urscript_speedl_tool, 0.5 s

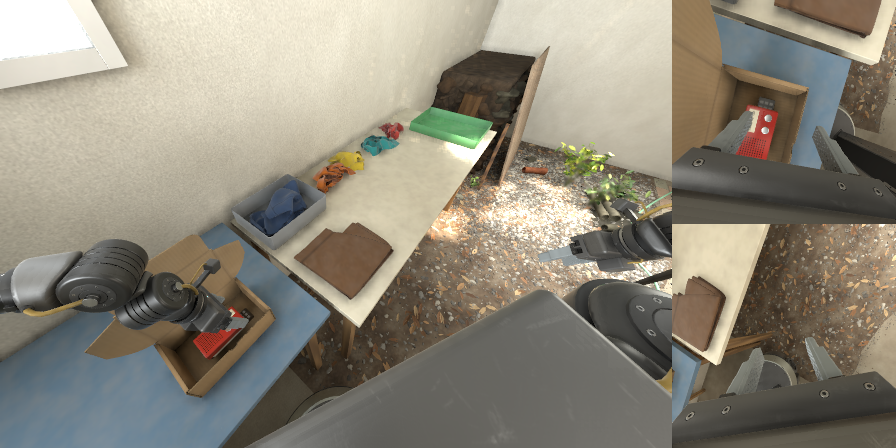R 530 453 301, -19 92 34, 98 20 -1, 59. L -264 560 218, 20 94 27, 81 0 -59, 84. Base. Camera 1521, 0 74 68, 100 0 0

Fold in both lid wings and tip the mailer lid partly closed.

speedl(in_tool([0.003, -0.002, 0.001, 0.00, 0.00, 0.00]), a=5) # right
rq_move(118) # right
speedl(in_tool([-0.003, 0.000, -0.001, 0.00, 0.00, 0.00]), a=5) # left
rq_move(59) # left
set_base([-0.062, -0.007, 0.447])
